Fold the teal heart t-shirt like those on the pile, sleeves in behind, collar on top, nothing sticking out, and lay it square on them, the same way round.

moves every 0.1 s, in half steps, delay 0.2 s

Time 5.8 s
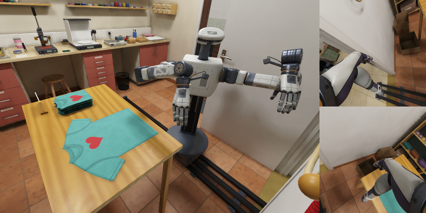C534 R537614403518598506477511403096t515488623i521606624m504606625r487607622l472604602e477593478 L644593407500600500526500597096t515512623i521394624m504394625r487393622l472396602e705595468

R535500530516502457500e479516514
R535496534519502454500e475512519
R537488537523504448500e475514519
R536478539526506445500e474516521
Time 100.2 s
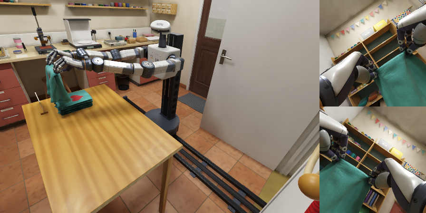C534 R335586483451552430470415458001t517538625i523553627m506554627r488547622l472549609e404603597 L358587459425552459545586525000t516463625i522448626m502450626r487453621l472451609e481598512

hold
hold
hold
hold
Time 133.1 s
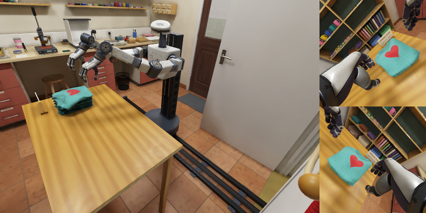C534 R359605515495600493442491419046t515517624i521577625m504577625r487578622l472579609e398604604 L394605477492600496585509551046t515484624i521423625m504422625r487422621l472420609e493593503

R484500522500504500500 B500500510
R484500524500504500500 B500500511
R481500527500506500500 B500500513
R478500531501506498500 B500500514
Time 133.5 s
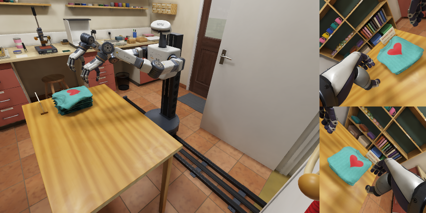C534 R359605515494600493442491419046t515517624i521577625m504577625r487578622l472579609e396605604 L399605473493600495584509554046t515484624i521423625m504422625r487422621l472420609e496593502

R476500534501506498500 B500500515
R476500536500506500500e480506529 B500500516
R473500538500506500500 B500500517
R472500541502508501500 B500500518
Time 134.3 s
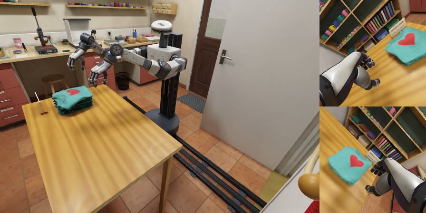C534 R359605515495600493442491419046t515517624i521577625m504577625r487578622l472579609e391608602 L414605462493600495578509562046t515484624i521423625m504422625r487422621l472420609e508593501

R465500550500508500500 B500500522
R465500550500510500500 B500500523
R465500550502510501500 B500500523
R465500552502510501500 B500500523
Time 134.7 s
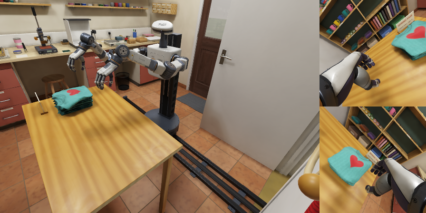C534 R359605515495600492442491419046t515517624i521577625m504577625r487578622l472579609e389611601 L425605456493600494574509567046t515484624i521423625m504422625r487422621l472420609e516593500

R462500553500510500500 B500500524
R461500555500510500500 B500500525
R463500555500510500500 B500500525
R463500555500510500500 B500500525
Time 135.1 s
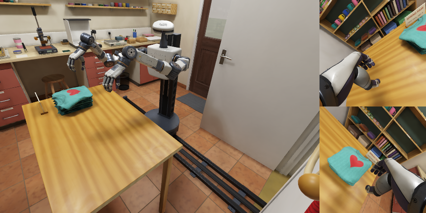C534 R359605515495600493442491419046t515517624i521577625m504577625r487578622l472579609e386613599 L438605450494600494569509572046t515484624i521423625m504422625r487422621l472420609e525593501

R461500555501510498500e480506544 B500500525
R461500555501510498500e479504546 B500500525
R461500555500510500500 B500500525
R464500554500510500500 B500500524
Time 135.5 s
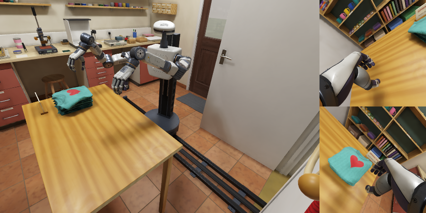C534 R359605515495600493442491419046t515517624i521577625m504577625r487578622l472579609e384615598 L451605444494600493563509577046t515484624i521423625m504422625r487422621l472420609e535593502

R464500554500510500500 B500500524
R461502555500510500500 B500500524
R462500553500508500500 B500500524
R465500552502508501500 B500500523
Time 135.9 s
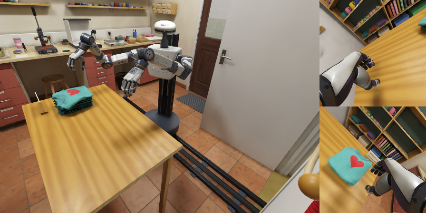C534 R359605515495600492442491419046t515517624i521577625m504577625r487578622l472579609e382616597 L465605440495600493557509581046t515484624i521423625m504422625r487422621l472420609e544593503

R468500548502508501500 B500500523
R468500548500510500500 B500500522
R468500547500510500500 B500500521
R466500546500508500500 B500500521
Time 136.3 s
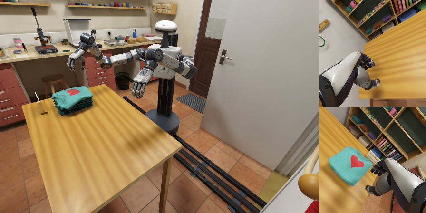C534 R359605514495600493442491419046t515517624i521577625m504577625r487578622l472579609e381617596 L478605437495600493552509585046t515484624i521423625m504422625r487422621l472420609e552593505

R470500543500506500500 B500500520
R472500541500508500500 B500500519
R473500538500508500500 B500500517
R473500538500506500500 B500500517
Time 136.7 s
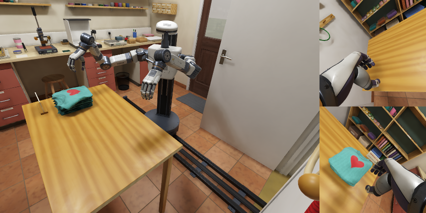C534 R359605514495600493442491419046t515517624i521577625m504577625r487578622l472579609e379618595 L490605435496600492546509588046t515484624i521423625m504422625r487422621l472420609e560593508

R474500534500506500500 B500500516
R477500533500506500500 B500500515
R480500529500506500500 B500500514
R481500527500506500500 B500500512
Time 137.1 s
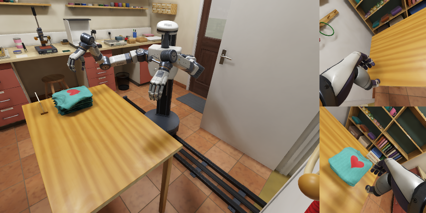C534 R360605514495600493442491419046t515517624i521577625m504577625r487578622l472579609e379618595 L499605433496600492542509590046t515484624i521423625m504422625r487422621l472420609e566593510

R482500524 B500500511
R484500522502504501500 B500500510
R486500519 B500500509
R489500515500502500500 B500500507
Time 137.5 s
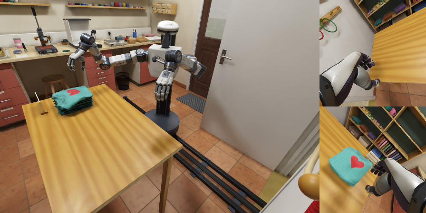C534 R360605514495600493443491419046t515517624i521577625m504577625r487578622l472579609e378618595 L506605433496600492538509592046t515484624i521423625m504422625r487422621l472420609e570593512

R492500512501502498500 B500500506
R493500508 B500500504
R494500506500502500500 B500500503
hold
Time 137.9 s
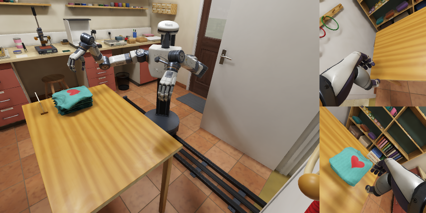C534 R360605514495600493443492419046t515517624i521577625m504577625r487578622l472579609e378618595 L510605433497600492536509593046t515484624i521423625m504422625r487422621l472420609e573593513

R499500502
hold
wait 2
R503502490502494501500
R505504478501488503500
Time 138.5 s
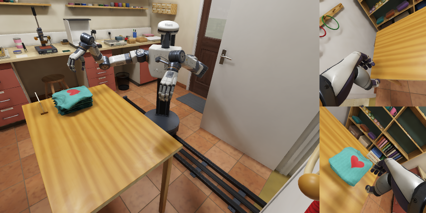C534 R360605514495600493442491419046t515517624i521577625m504577625r487578622l472579609e378618595 L511605433497600492536509593046t515484624i521423625m504422625r487422621l472420609e573593514

R508506469503484503500
R509506465503482503500
R510506461503480505500
R511508459504478506500
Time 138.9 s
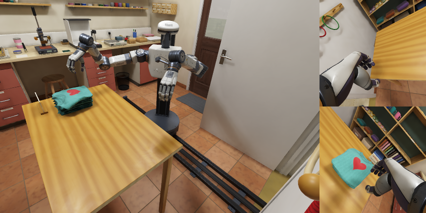C534 R361606509494600495450492414046t515517624i521577625m504577625r487578622l472579609e379618592 L511605433497600492536509593046t515484624i521423625m504422625r487422621l472420609e573593514

R510512455504474506500
R511514453504472506500
R511514451504472506500
R512514449506472506500
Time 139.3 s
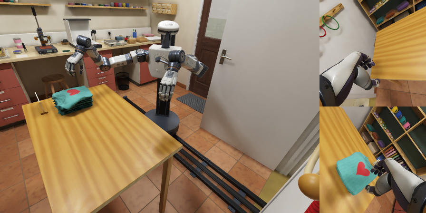C534 R362607502491600496464493407046t515517624i521577625m504577625r487578622l472579609e381617585 L511605433497600492536509593046t515484624i521423625m504422625r487422621l472420609e573593514

R512516449506470506500
R512518449504468506500
R511518451504468506500
R511518451504468506500
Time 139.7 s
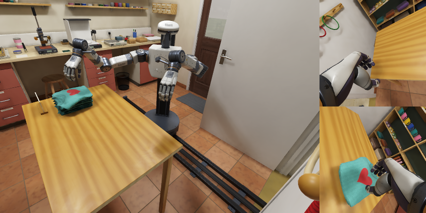C534 R365611490487599499488497401046t515517624i521577625m504577625r487578622l472579609e385616576 L511605433497600492536509593046t515484624i521423625m504422625r487422621l472420609e573593514

R510518455503470505500
R510520457499470502500
R509522459500470500500
R506520460500472500500
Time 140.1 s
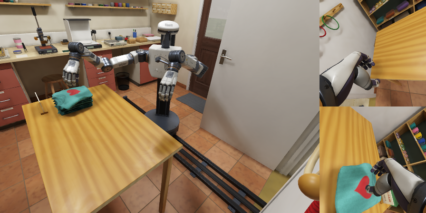C534 R367615479484599499511500401046t515517624i521577625m504577625r487578622l472579609e390613568 L511605433497600492536509593046t515484624i521423625m504422625r487422621l472420609e573593514

R505520464499474502500
R506520468497474501500
R507518473498476499500
R504516474500480500500
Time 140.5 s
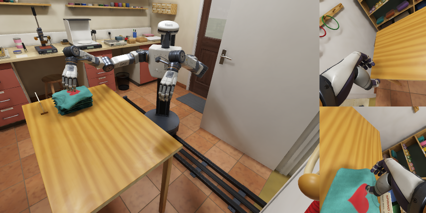C534 R368619472485599496529500404046t515517624i521577625m504577625r487578622l472579609e395609561 L511605433497600492536509593046t515484624i521423625m504422625r487422621l472420609e573593514

R503514478500484500500
R504512482500486500500
R501508490
hold
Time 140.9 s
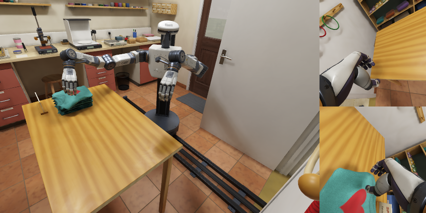C534 R369623466486599493544500410046t515517624i521577625m504577625r487578622l472579609e400603555 L511605433497600492536509593046t515484624i521423625m504422625r487422621l472420609e573593514

hold
hold
hold
R497500503 B500500501
R493500508 B500500503
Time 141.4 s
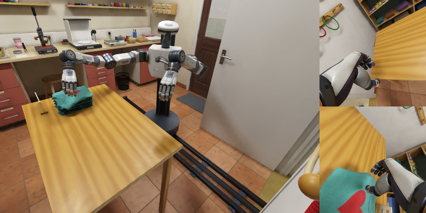C534 R369624465486599493547500412046t515517624i521577625m504577625r487578622l472579609e402600554 L511605433497600492536509593046t515484624i521423625m504422625r487422621l472420609e573593514

R488500511500502500500 B500500505
R483500513 B500500507
R479500519500504500500 B500500509
R476500524500504500500 B500500511
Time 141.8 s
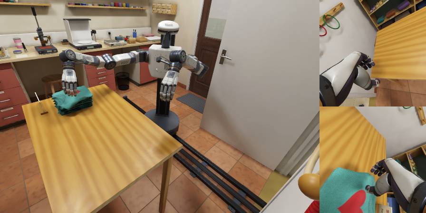C534 R369624465486599493547500412046t515517624i521577625m504577625r487578622l472579609e401601554 L512605433497600492535509593046t515484624i521423625m504422625r487422621l472420609e574593514

R471500526500506500500 B500500513
R467500531500506500500 B500500515
R464500535500506500500 B500500516
R461500536500508500500 B500500517
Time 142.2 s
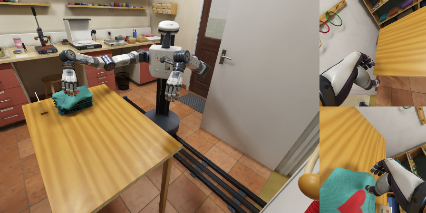C534 R369624465486599492547500412046t515517624i521577625m504577625r487578622l472579609e400604554 L519605433497600492532509594046t515484624i521423625m504422625r487422621l472420609e578593516

R458500539500508500500 B500500519
R455500542500508500500 B500500520
R452500544500508500500 B500500521
R449500547500508500500 B500500522
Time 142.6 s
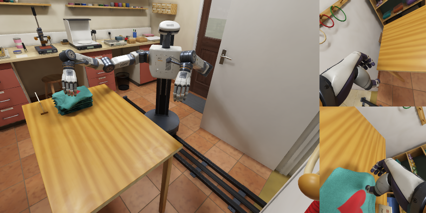C534 R369624465486599492547500412046t515517624i521577625m504577625r487578622l472579609e398608553 L530605433498600492527509596046t515484624i521423625m504422625r487422621l472420609e583593519

R449500549500510500500 B500500523
R449500549500510500500 B500500524
R446500550500510500500 B500500524
R446500550500510500500 B500500524
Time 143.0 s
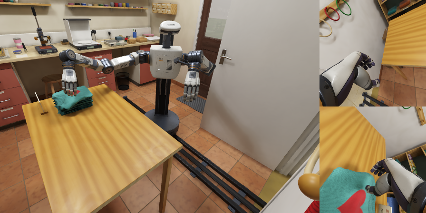C534 R369624465486599492547500412046t515517624i521577625m504577625r487578622l472579609e396610553 L543605434498600491520509598046t515484624i521423625m504422625r487422621l472420609e590593524

R446502552502510501500 B500500524
R447500548500510500500e466498542 B500500524
R447500548500510500500e468500540 B500500524
R449500549500508500500e473504540 B500500524
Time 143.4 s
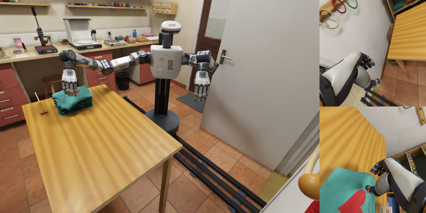C534 R369624465486599493547500412046t515517624i521577625m504577625r487578622l472579609e395613552 L557605437499600491513509599046t515484624i521423625m504422625r487422621l472420609e597593530

R452500546500508500500 B500500522
R452500546500508500500 B500500521
R452500544500508500500 B500500520
R458502539500508500500 B500500520
